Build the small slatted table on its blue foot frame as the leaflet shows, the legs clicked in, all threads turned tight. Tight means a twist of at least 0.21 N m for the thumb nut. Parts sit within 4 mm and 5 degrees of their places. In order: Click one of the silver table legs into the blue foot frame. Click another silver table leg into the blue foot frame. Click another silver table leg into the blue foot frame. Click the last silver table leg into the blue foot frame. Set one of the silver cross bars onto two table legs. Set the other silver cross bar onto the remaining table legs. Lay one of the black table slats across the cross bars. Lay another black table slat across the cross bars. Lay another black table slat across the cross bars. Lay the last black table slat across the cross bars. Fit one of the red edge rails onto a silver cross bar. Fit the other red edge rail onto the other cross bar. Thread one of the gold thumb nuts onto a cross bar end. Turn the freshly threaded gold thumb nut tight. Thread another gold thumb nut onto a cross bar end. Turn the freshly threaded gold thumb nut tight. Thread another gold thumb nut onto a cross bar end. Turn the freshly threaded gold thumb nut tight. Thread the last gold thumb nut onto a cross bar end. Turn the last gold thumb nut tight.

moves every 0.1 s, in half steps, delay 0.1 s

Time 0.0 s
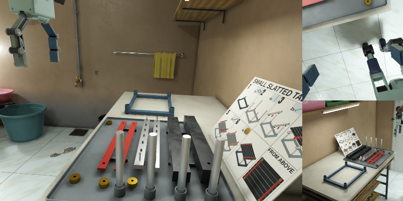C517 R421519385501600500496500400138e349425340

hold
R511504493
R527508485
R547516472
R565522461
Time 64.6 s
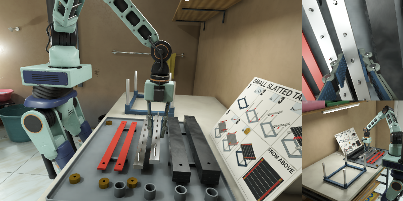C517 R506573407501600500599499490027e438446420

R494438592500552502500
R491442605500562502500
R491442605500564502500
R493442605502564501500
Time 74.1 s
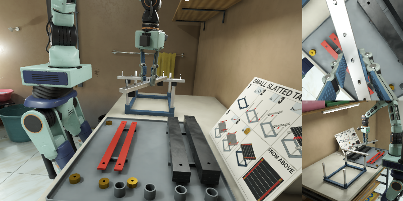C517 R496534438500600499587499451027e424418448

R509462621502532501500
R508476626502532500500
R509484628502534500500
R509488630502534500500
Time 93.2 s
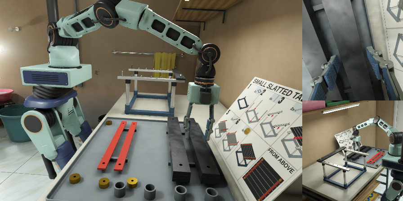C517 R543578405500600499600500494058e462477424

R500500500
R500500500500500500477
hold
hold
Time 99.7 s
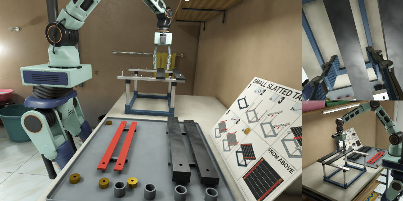C517 R516530523502600500600498494058e453429470

R509492393e472488445
R508494391e474492447
R508496389e473494451
R506498391
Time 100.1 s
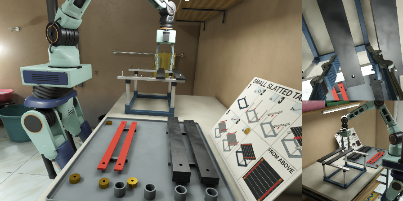C517 R518529499502600500600498494058e446426458

R508500391
R509506393
R509514393
R509526395
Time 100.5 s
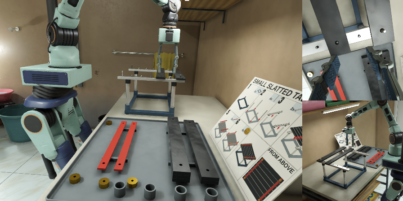C517 R519530478501600500600499494058e442426451

R508538397
R506542400e503528452
R506544400
R508544399
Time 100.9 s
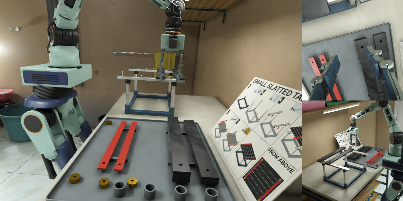C517 R520538456501600500600499494058e442430441

R508544401
R508542401
R508542399
R506544400
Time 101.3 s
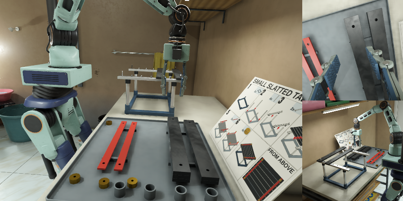C517 R522548431501600500600499494058e443440429

R507544402e506548457
R507540410e504548460
R506534422
R505524445498500500500
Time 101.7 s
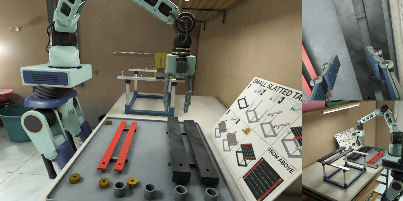C517 R523557411501600500600499494058e444451421

R503514464
R502508481
R500504492
hold
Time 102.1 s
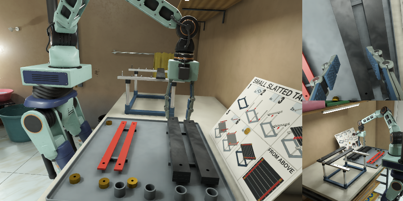C517 R524559406500600499600500494058e445454419

hold
hold
R500518500
R500536500
R500556500
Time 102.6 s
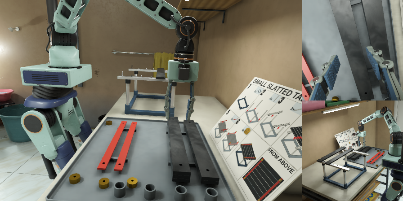C517 R524562406500600499600500494058e446455419

R502564500
R500560500
R500544500
R500528500
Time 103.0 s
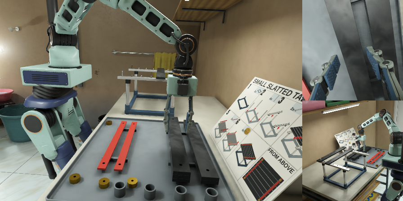C517 R524574406500600499600500494058e449462418

R500518500
R500510500
hold
hold
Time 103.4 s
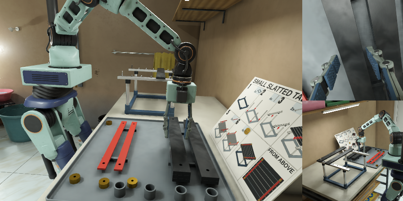C517 R524578406500600499600500494058e450463417

R500500500500502500477
hold
hold
hold
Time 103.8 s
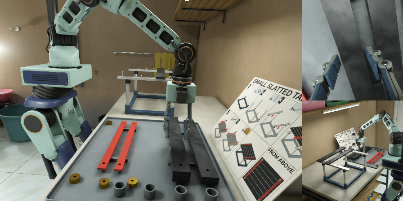C517 R524578406500600499600500493047e450463417

hold
hold
hold
hold
R500478500
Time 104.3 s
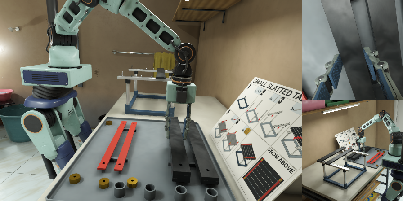C517 R524578406500600499600500493046e450463417

R499454502
R498426507e476460504
R493408514
R492394516
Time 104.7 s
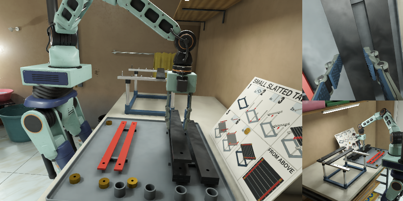C517 R524566407501600499600499493046e447458418

R493390520
R489390523
R486394528
R480402546
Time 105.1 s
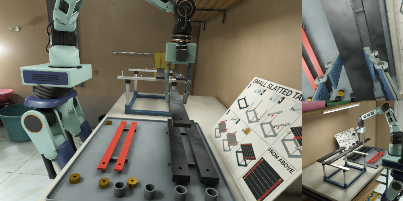C517 R521540413501600499600499493046e439441425

R471418565
R462446581e460446537
R457472593502500500500
R455486600
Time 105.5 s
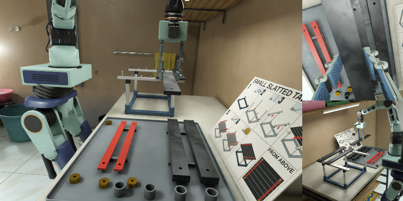C517 R513528429501600499600499493046e430428434

R454490604
R452494605
R453498600
R453498602
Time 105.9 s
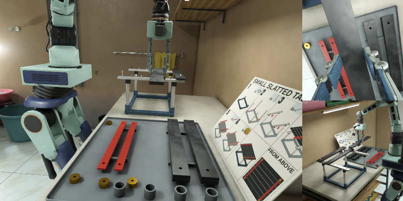C517 R504526449501600499600498493046e425421443

R453498602
R453496602e479478547
R453496602e479480547
R455498600e479482550
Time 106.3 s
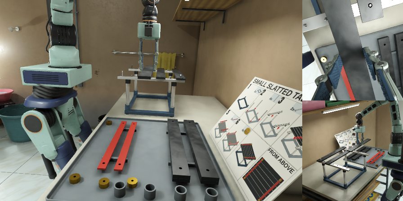C517 R493526474501600499600499493046e418413457

R455498602
R453498602
R454498604
R455498602
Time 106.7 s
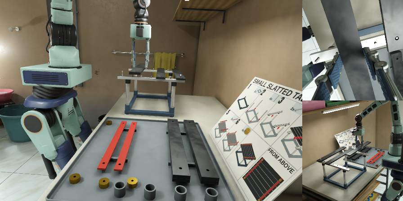C517 R483526497502600499600498493046e413409470

R455498602
R453496602
R453498602
R456500597
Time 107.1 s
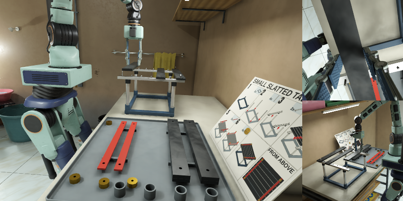C517 R473526519502600499600498493046e411408477

R460500590
R470504571
R479506548
R492508525
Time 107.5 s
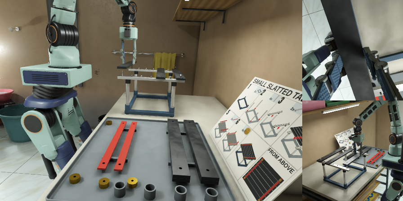C517 R466526535502600499600498493046e417410478

R498506509
R500504500500500502500
hold
hold
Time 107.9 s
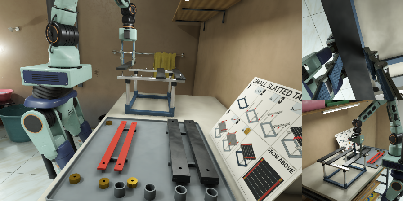C517 R465528536501600500600499493046e419410478

hold
R500506500500500498500
R500512500
R500516502
R500520500
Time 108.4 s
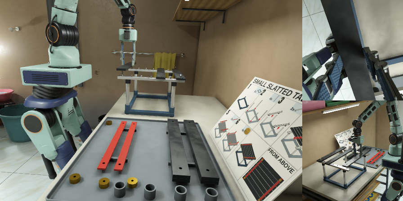C517 R465529536502600499600498493046e421411478

R500524498
R498522500
R500520500
R500518500
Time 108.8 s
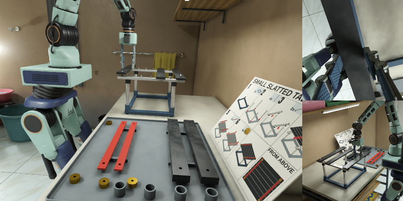C517 R465534536501600499600499493046e426412478

R500510500
hold
R500500500
hold
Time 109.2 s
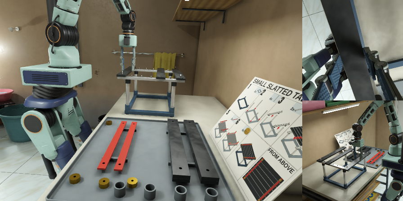C517 R466536536502600500600498493046e427413478

hold
R500500500500500500512
hold
hold
hold
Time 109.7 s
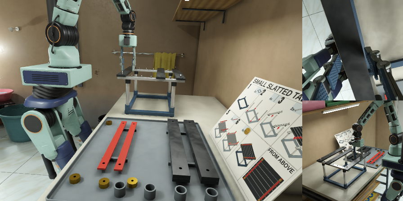C517 R466536536501600500600499493058e427413478

hold
hold
R501482496
R507466486
R520474456e465490482
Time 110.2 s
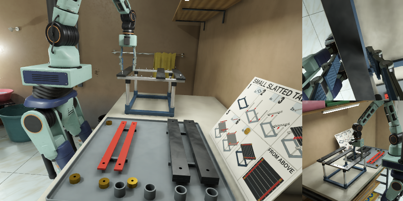C517 R466534535501600500600499493058e423411478

R537492423e472494472
R550500395e478496468
R554502384500500500500e484498467
R554504377e493502463
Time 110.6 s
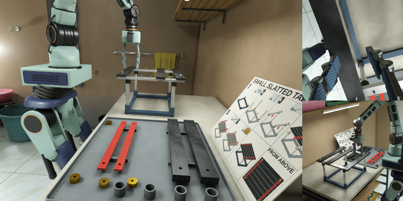C517 R474531517501600500600499493058e418410471

R555504379e504506456
R555506379
R553508382
R555514381
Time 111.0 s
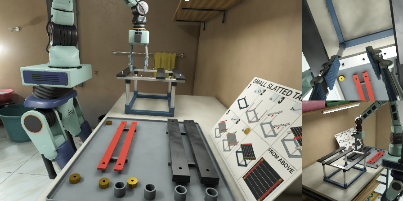C517 R486533491501600500600499493058e420413460

R555522381
R555532381
R554540384
R554544386
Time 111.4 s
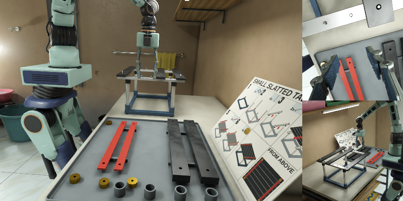C517 R497538465501600500600499493058e427421445

R553546390e537554433
R553548390498498499500
R553548388
R554550386
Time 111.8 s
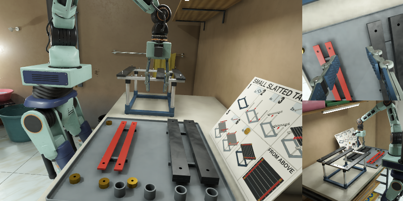C517 R508548440500600500600500494058e435433431

R555550388
R551546397
R545540408
R538532427
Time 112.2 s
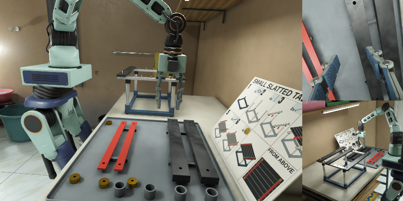C517 R519557417500600500600500494058e442448421

R528524446
R517514469
R509506487
R505502497
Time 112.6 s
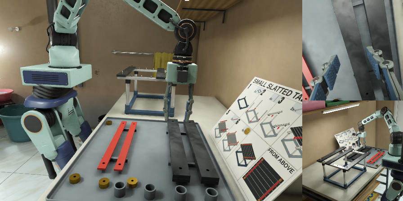C517 R523562406500600500600500494058e445454419

hold
hold
hold
R500518500
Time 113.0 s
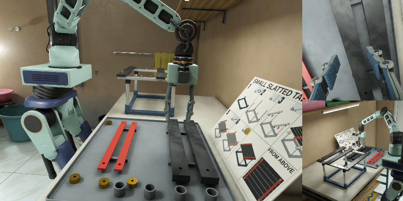C517 R524562406501600499600499494058e445454419

R500538500
R500556502499500502500e514534490
R502564501e518540489
R502558500
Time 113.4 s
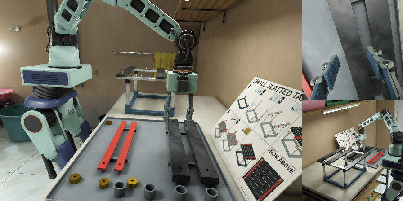C517 R524571406500600499600500494058e447459418

R500544500
R498530500
R498520500
R500510500
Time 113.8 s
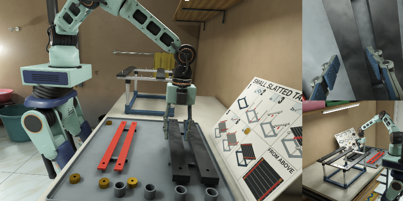C517 R524580406500600499600500494058e450465417

hold
hold
R500500500500500500477
hold
hold
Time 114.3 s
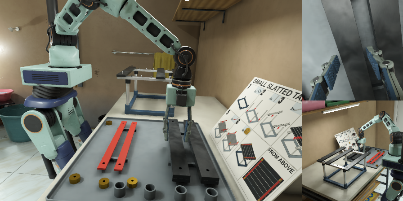C517 R524581406500600499600500494057e450465417

hold
hold
hold
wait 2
R500478500
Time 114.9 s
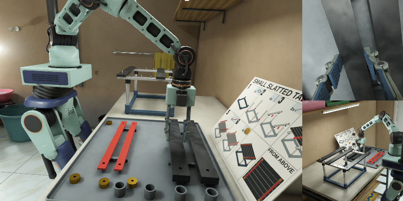C517 R524581406500600499600500494046e450465417

R500454502
R499426506
R497406513
R496386517
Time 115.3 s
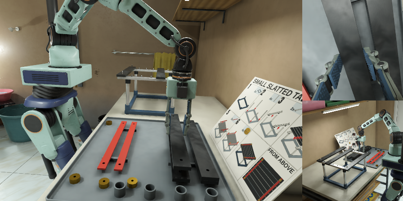C517 R524572407500600499600500494046e448459418

R495374520
R493370522e466440523
R491374531
R486394551
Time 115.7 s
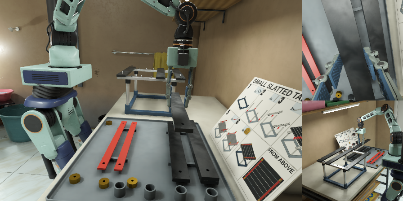C517 R522542412501600498600499494046e439442425

R482414577
R474446601
R467478617502500500500
R466494628
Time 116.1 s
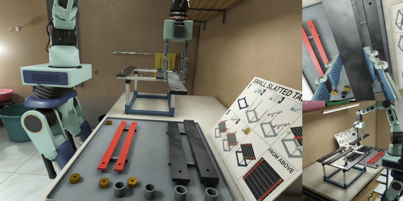C517 R518527430501600498600499494046e433429435

R466498628e486466545
R467500626
R467502626
R467502626
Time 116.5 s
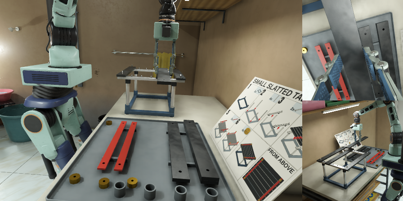C517 R510527458501600498600499494046e430421446

R465502626
R465504626
R467504626e510492541
R466504628e515496537
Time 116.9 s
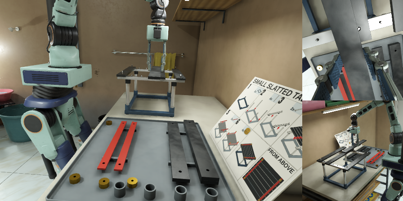C517 R504527482501600499600499494046e430418455

R467502624
R467502626
R467504624
R469504615
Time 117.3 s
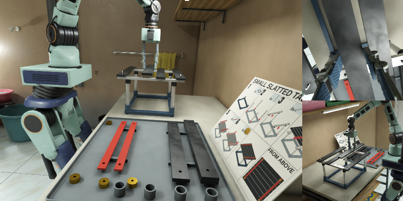C517 R496529513501600499600499494046e436417467

R473504599
R481506573
R487510548
R494510524
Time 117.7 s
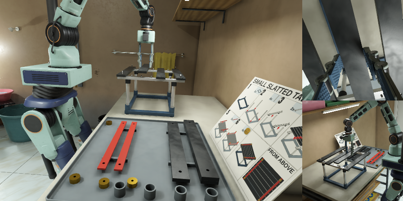C517 R491530532501600499600499494046e440419474

R498506509500500500500
R500502500
hold
hold
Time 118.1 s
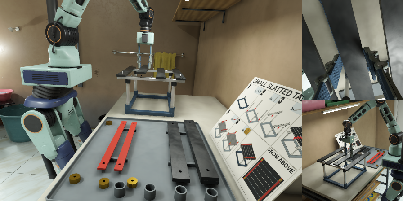C517 R491531534501600499600499494046e441420475

hold
R500506498
R500510498
R500514500
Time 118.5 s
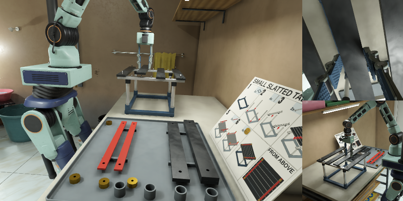C517 R491532534501600499600499494046e442420475

R500514500
R500516500
R500514500
hold
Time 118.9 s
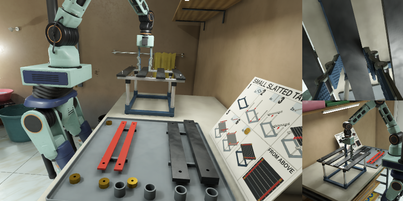C517 R491536534501600499600499494046e444421475

R498502500
hold
hold
R500502500500500500512
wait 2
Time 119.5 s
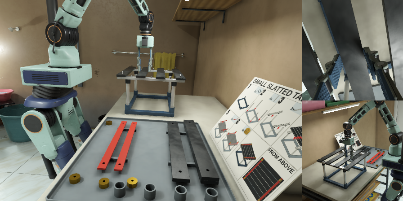C517 R491536534501600499600499494051e444421475

hold
hold
hold
R501482496
R505466488
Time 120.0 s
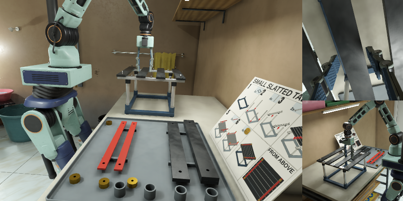C517 R490536534501600499600499494058e443421475

R519472458e481492474
R531492424e486498458
R540502402e488500453
R541502399e489502455
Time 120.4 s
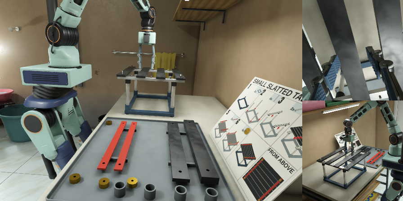C517 R494531525501600499600499494058e440419470

R543502399e491504457
R543502399e495508456
R542502397
R542502397
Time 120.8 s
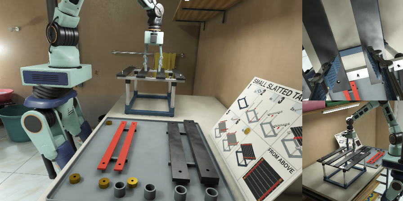C517 R504532500501600499600499494058e438421458

R542504397
R542506397
R543512399
R541518399
